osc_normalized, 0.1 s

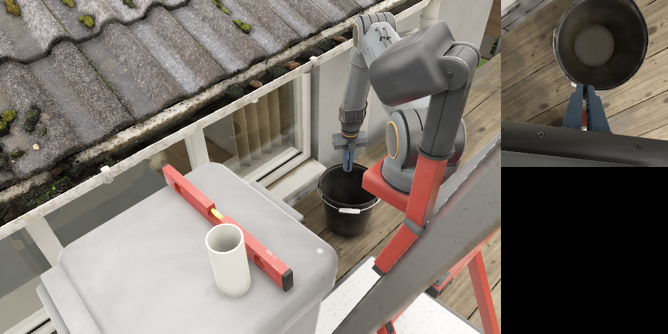R 528 -377 436, -1 0 -100, -61 -79 0, 7. Camera -257 674 1600, 61 -44 -66, -65 -76 -10

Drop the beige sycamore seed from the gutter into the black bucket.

[0.028, -0.078, -0.126, -0.001, 0.002, -0.019, 0.92]
